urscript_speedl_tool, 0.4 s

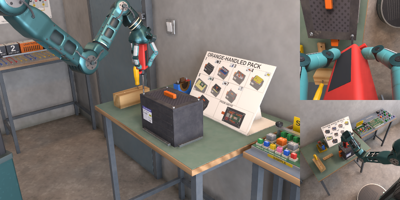R -53 335 1329, 0 100 3, -99 1 -10, 42, tips 0 -26 151, 25 14 150, -28 16 151. Base. Camera 630, -2 35 94, 100 7 0

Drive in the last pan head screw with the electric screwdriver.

speedl(in_tool([0.000, -0.001, 0.002, 0.00, 0.00, 0.00]), a=5)
rq_move(209)
set_thumb([0.000, 0.000, 0.000])
set_index([0.000, 0.000, 0.000])
set_middle([0.000, 0.000, 0.000])
set_base([0.000, 0.000, 0.000])
